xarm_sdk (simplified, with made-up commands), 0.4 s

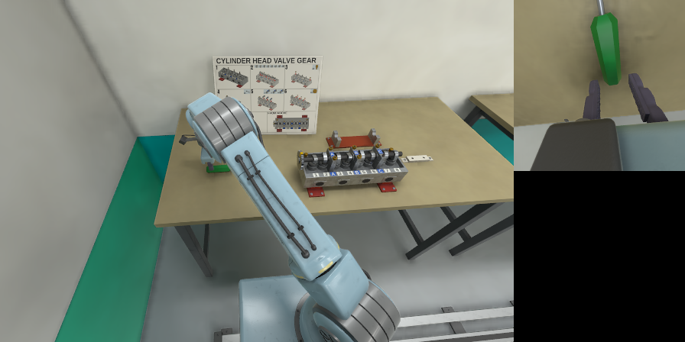R 613 303 53, 0 0 -100, -100 0 0, 38. Base. Camera 16 178 674, 64 -5 -76, -8 -100 0
arm.set_servo_cartesian([613.2, 303.3, 53.3, -179.7, 0.0, -89.9])
arm.set_gripper_position(454)
base.move(0.0, 0.0, 0.0)

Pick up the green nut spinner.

arm.set_servo_cartesian([613.3, 301.1, 25.3, -179.8, 0.0, -89.9])
